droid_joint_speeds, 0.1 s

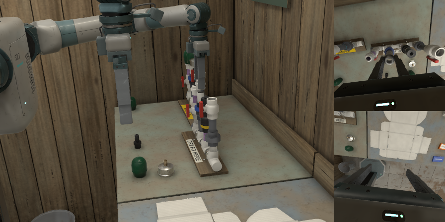R joints -15 134 26 129 127 -68 48, 418 -314 397, 0 0 -100, 0 -100 0, 128. L joints 91 36 -83 84 90 -97 51, 687 236 264, 0 0 -100, 4 -100 0, 37. Torso joints 758. Base. Camera 440 -1114 682, 8 93 -36, 99 -11 -6

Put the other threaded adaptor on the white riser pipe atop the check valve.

[-0.02, 0.00, -0.01, 0.02, -0.03, 0.03, 0.02, 0.00, -0.05, 0.00, 0.04, 0.00, -0.04, -0.01, 0.00, 0.78, 0.014, 0.000, 0.000, 0.00]
